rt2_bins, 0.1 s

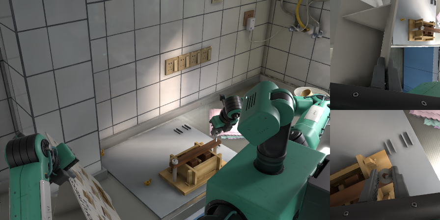R 468 -426 172, 46 -21 -86, -43 -90 0, 23. L 440 364 430, 24 -57 -78, -31 -81 50, 3. Base. Camera -224 778 1048, 55 -67 -49, -77 -64 1

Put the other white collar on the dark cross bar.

0 128 128 128 128 128 128 254 128 128 128 128 128 128 254 128 128 128
